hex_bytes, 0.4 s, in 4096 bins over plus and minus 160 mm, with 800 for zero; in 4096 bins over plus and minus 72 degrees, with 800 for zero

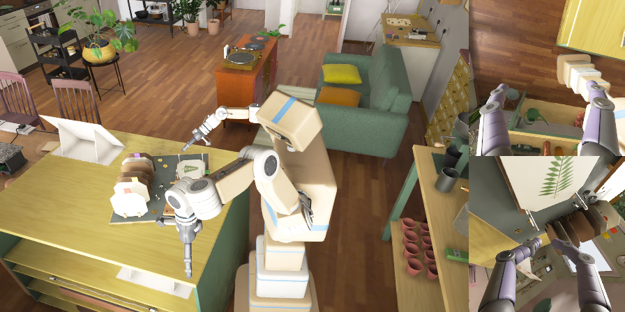R -306 1115 1449, -74 56 -38, 9 -48 -87, 15, tips 0 -16 147, 0 15 146. L -133 798 551, 0 100 0, 4 0 100, 126, tips 0 75 146, 0 -74 147. Base. Camera 1241, -1 63 78, 100 1 0

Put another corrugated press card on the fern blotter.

65DA19BA994969162BE138008008008008008008077F9806800800800000800800800800800800800800800
